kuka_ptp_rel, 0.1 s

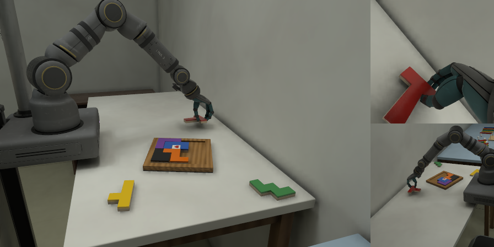R joints -24 43 -13 95 19 7 -7, 587 124 823, -1 0 -100, 100 9 -1, 23, tips 13 21 104, 17 56 105, 3 56 105. Torso joints 526. Base. Camera 223 -851 1188, 27 90 -35, 96 -28 0

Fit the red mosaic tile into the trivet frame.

PTP_REL {A1 11.19, A2 -0.12, A3 9.87, A4 1.22, A5 -2.29, A6 1.37, A7 -8.30}
GRIP(8.0)
